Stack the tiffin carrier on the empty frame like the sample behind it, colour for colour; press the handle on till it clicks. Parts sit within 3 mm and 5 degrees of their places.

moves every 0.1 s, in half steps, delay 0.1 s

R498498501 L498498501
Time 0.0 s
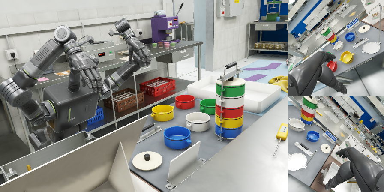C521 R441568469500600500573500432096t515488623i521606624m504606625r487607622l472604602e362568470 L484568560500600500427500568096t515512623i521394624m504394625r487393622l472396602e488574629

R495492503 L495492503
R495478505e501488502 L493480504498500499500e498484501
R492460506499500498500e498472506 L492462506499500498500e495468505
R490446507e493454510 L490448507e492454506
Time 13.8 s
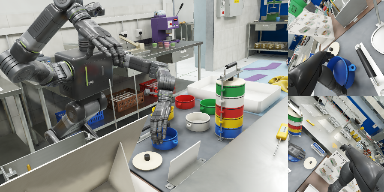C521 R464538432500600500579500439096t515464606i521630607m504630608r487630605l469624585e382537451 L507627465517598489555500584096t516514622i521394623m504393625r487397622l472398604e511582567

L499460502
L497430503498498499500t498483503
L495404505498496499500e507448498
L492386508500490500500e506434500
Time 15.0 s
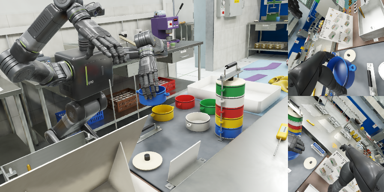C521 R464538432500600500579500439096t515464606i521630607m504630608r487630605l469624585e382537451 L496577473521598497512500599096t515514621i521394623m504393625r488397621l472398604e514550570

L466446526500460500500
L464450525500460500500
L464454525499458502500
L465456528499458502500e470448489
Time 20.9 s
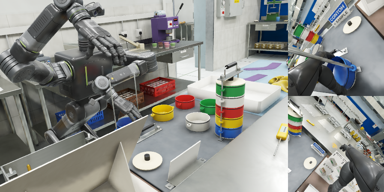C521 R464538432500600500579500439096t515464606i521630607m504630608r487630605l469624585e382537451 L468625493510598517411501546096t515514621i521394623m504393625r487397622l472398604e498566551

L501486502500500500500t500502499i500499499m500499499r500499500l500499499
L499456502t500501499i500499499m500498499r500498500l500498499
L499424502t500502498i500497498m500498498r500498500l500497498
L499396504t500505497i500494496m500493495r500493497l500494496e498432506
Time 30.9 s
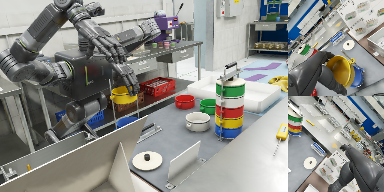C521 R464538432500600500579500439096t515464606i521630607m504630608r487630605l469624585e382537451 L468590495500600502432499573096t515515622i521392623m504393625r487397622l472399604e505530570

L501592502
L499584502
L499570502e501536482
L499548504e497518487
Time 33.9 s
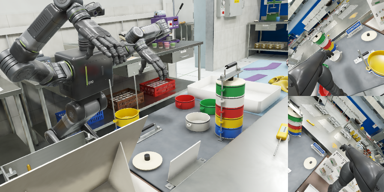C521 R464538432500600500579500439096t515464606i521630607m504630608r487630605l469624585e382537451 L505580525500600501426499567096t515526615i521380616m504380617r487379613l472386595e522533614

L589516577500492500500e513538603
L589516577e504538599
L587516576501494498500e498538597
L587516576500492500500e493542592
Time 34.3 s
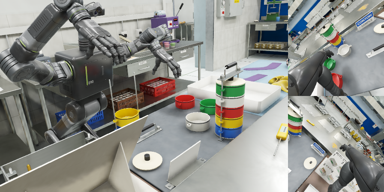C521 R464538432500600500579500439096t515464606i521630607m504630608r487630605l469624585e382537451 L523584541500600501423499564096t515526615i521380616m504380617r487379613l472386595e523541634

L587520576498492499500e487542584
L585532574500494500500
L577552565501494498500
L564574555
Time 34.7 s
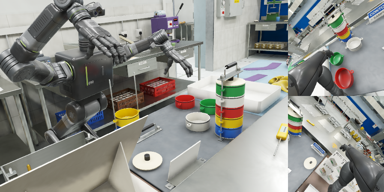C521 R464538432500600500579500439096t515464606i521630607m504630608r487630605l469624585e382537451 L540591555500600500420500561096t515526615i521380616m504380617r487379613l472386595e521550649

L543592539498496499500
L525604523e495536519
L510602509
L501586502
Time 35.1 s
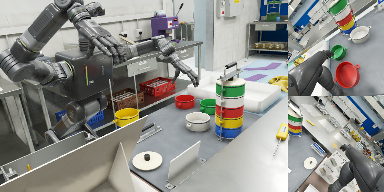C521 R464538432500600500579500439096t515464606i521630607m504630608r487630605l469624585e382537451 L546608560500600500419500559096t515526615i521380616m504380617r487379613l472386595e519556654

L498560501
L498528501
hold
hold
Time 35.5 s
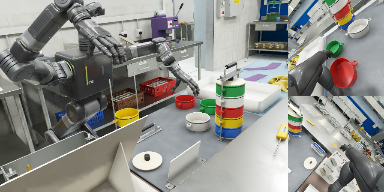C521 R464538432500600500579500439096t515464606i521630607m504630608r487630605l469624585e382537451 L546619560500600500419500559096t515526615i521380616m504380617r487379613l472386595e520560654

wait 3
L500498500
L499498498
hold
hold
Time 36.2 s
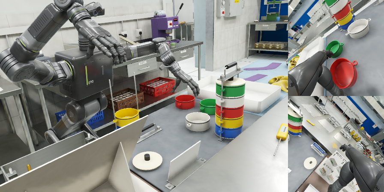C521 R464538432500600500579500439096t515464606i521630607m504630608r487630605l469624585e382537451 L546618560500600500419500559096t515526615i521380616m504380617r487379613l472386595e520560654

hold
L497516503502500501500
L497532503
L498540501
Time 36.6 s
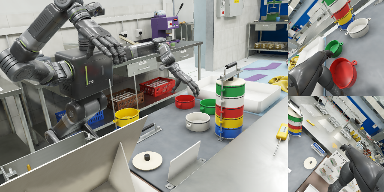C521 R464538432500600500579500439096t515464606i521630607m504630608r487630605l469624585e382537451 L546621560500600500419500559096t515526615i521380616m504380617r487379613l472386595e520561654

L500534500
L498522501
hold
hold
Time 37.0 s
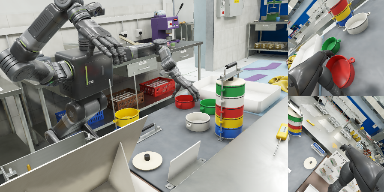C521 R464538432500600500579500439096t515464606i521630607m504630608r487630605l469624585e382537451 L546627560500600500419499559096t515526615i521380616m504380617r487379613l472386595e521563653

hold
Lt500498501i500503502m500502502r500502502l500503502
Lt500495503i500506504m500504504r500505503l500505504
Lt500495503m500505504r500505503l500508506
Lt500496502i500505503m500506503r500505503l499508505
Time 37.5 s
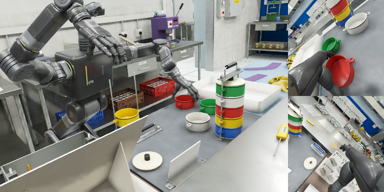C521 R464538432500600500579500439096t515464606i521630607m504630608r487630605l469624585e382537451 L546627560500600500419499559096t515523617i521384618m504383619r487383615l473392599e521563653

Li500505503m500506503r500504503
Lt500498501i500505503m500505503r500504503
Lt500498502i500499500m500505503r500504503l500499500
Lt500497502i500498499m500505503r500505503
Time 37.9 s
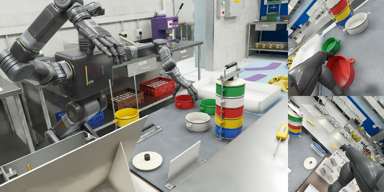C521 R464538432500600500579500439096t515464606i521630607m504630608r487630605l469624585e382537451 L546627560500600500419499559096t515520619i521389621m504389623r487387618l472399604e521563653

Lt500494503m500505501r500506502
Lt500494503m500506501r500506501l500501501
Lt500496501i500504501m500502500
Lt500488503i500508503m500504501r500502500
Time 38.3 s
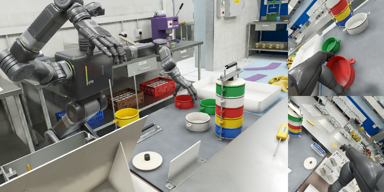C521 R464538432500600500579500439096t515464606i521630607m504630608r487630605l469624585e382537451 L546627560500600500419499559096t515517621i521387621m504393625r487395621l472398603e521563653

Lt500481504i500511504m500506501
Lt500480504i500510503m500508501r500502501l500499499
L499496502m500509501r500505501
L499484502i499510503
